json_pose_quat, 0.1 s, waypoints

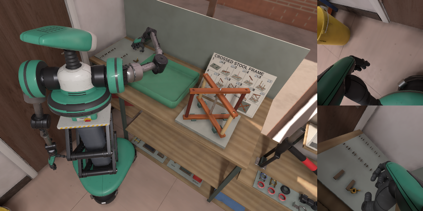R 584 -352 953, 4 1 -100, 54 84 3, 17, tips 17 23 106, 17 68 107, 6 43 74, -9 41 66, -21 39 59. L -5 334 321, 5 -47 -88, 40 -80 45, 96, tips 15 12 123, 21 -106 124, 4 -106 125, -13 -107 122, -28 -104 102. Base. Camera -774 -280 1829, 65 -14 -75, -14 -99 6
{"right": {"position": [0.584, -0.352, 0.953], "rotation": [0.017, 0.279, 0.960, 0.009], "gripper": 0.017, "thumb": [0.017, 0.023, 0.106], "index": [0.017, 0.068, 0.107], "middle": [0.006, 0.043, 0.074], "ring": [-0.009, 0.041, 0.066], "little": [-0.021, 0.039, 0.059]}, "left": {"position": [-0.005, 0.334, 0.321], "rotation": [0.241, 0.948, 0.205, -0.025], "gripper": 0.096, "thumb": [0.015, 0.012, 0.123], "index": [0.021, -0.106, 0.124], "middle": [0.004, -0.106, 0.125], "ring": [-0.013, -0.107, 0.122], "little": [-0.028, -0.104, 0.102]}, "base": [0.000, 0.000, 0.000]}

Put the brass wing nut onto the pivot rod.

{"right": {"position": [0.584, -0.353, 0.931], "rotation": [0.007, 0.274, 0.962, 0.006], "gripper": 0.013, "thumb": [0.017, 0.025, 0.106], "index": [0.017, 0.066, 0.107], "middle": [0.006, 0.044, 0.074], "ring": [-0.010, 0.040, 0.066], "little": [-0.021, 0.040, 0.059]}, "left": {"position": [-0.004, 0.334, 0.321], "rotation": [0.243, 0.948, 0.204, -0.024]}, "base": [0.000, 0.000, 0.001]}
